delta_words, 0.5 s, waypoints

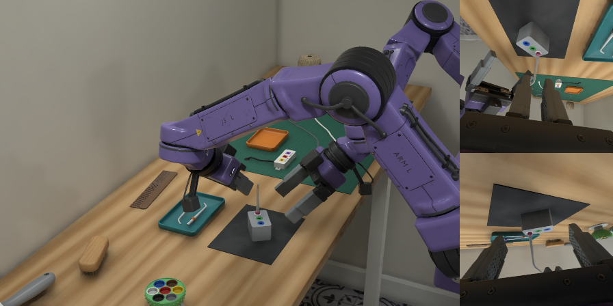R 103 707 1159, -73 67 -10, 13 0 -99, 94. L 6 648 1131, 47 71 52, -75 1 66, 20. Camera 776, -1 46 89, 100 2 0

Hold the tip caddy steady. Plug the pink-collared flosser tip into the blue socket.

R left 3 down 6 near 1 tipaway 0 close 16 L right 4 down 9 away 3 tipaway 1 cw 1
